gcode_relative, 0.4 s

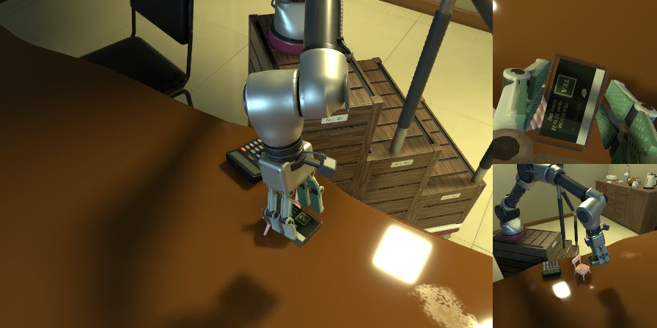R 469 615 168, -18 21 -96, 81 59 -2, 65. Camera 659 1067 836, -14 -66 -74, -98 20 0

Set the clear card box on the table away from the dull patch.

G91 G1 X49.5 Y-28.7 Z-11.7 A0.6 B-0.7 C-15.8 S56.1
